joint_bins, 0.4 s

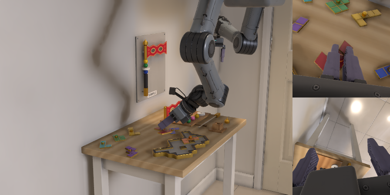R joints 8 -3 46 105 -12 -112 24, 364 -478 1006, 2 8 -100, -85 -53 -6, 94. L joints 0 42 -89 94 67 -37 -131, 281 246 837, 75 13 -65, 17 -99 1, 12. Torso joints 698. Base. Camera -472 1593 1333, 51 -83 -24, -85 -52 -1

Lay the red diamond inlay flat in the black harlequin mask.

128 128 128 128 128 128 128 255 100 105 169 120 159 114 116 0 128 128 128 128
